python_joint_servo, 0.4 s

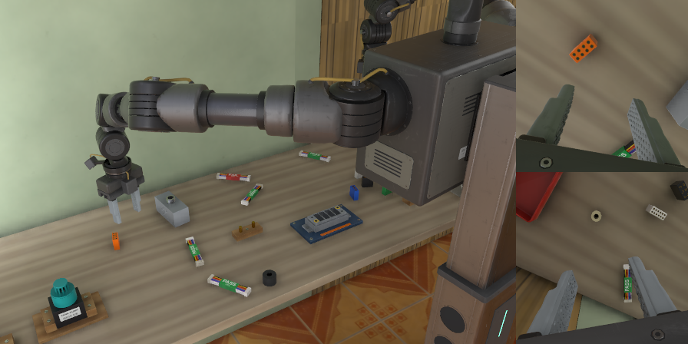R joints 116 35 -125 108 -65 14 124, 512 -284 234, 0 0 -100, -58 82 0, 52. L joints 91 46 -119 57 -67 16 -60, 574 538 106, 0 -1 -100, 28 -96 1, 55. Torso joints 774. Base. Camera -515 884 858, 70 -50 -51, -59 -81 -3
right.servo_j([2.019, 0.609, -2.181, 1.883, -1.139, 0.241, 2.168])
right.gripper.move(0.052)
left.servo_j([1.588, 0.811, -2.068, 0.992, -1.164, 0.276, -1.055])
left.gripper.move(0.055)
torso.move(0.774)
base.move(0.000, 0.000, 0.000)

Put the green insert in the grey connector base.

right.servo_j([1.970, 0.592, -2.205, 2.074, -1.067, 0.098, 1.726])
left.servo_j([1.475, 0.711, -1.989, 0.649, -1.210, 0.330, -0.652])
left.gripper.move(0.052)
